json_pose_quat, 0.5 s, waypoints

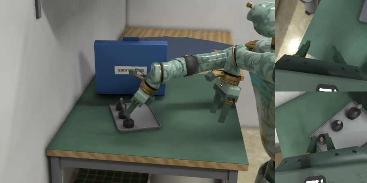R 716 -25 66, 52 -22 -82, -39 -92 0, 27. L 427 170 133, 25 2 -97, 7 -100 0, 70. Base. Camera 853 1474 747, -10 -92 -37, -99 11 2
{"right": {"position": [0.716, -0.025, 0.066], "rotation": [0.061, 0.935, -0.191, 0.291], "gripper": 0.027}, "left": {"position": [0.427, 0.170, 0.133], "rotation": [0.005, -0.992, -0.033, -0.124], "gripper": 0.070}, "base": [0.000, 0.000, 0.000]}

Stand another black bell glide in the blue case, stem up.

{"right": {"position": [0.716, -0.024, 0.050], "rotation": [0.060, 0.935, -0.190, 0.292]}, "left": {"position": [0.426, 0.170, 0.133]}}
